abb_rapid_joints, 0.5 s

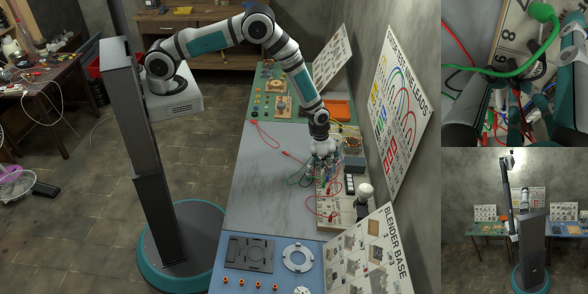R joints 25 64 89 -26 15 59, 607 -280 45, 17 -20 -96, 49 -83 26, 6, tips 0 -8 141, 98 -32 141, 9 8 144, -9 10 144, -89 -29 145. Torso joints 840. Base. Camera -13 -1097 1017, 17 74 -66, 96 -28 -7
MoveAbsJ [24.6,63.8,88.8,-25.6,14.7,59.0], vmax, fine, tool0;
g_MoveTo 6.4;
Set_thumb [0.0,-7.9,141.0];
Set_index [98.2,-32.0,141.2];
Set_middle [8.8,8.3,144.1];
Set_ring [-8.8,10.3,144.1];
Set_little [-89.5,-28.7,145.2];
Set_torso [840.1];
Set_base [0.0,0.0,0.0];

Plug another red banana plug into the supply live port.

MoveAbsJ [24.6,63.5,89.0,-24.2,15.2,57.6], vmax, fine, tool0;
g_MoveTo 16.0;
Set_thumb [0.0,-19.9,145.9];
Set_index [111.5,-36.1,131.0];
Set_middle [11.4,15.9,145.8];
Set_ring [-11.5,16.3,145.8];
Set_little [-108.3,-34.7,133.6];
Set_base [0.1,0.1,0.0];
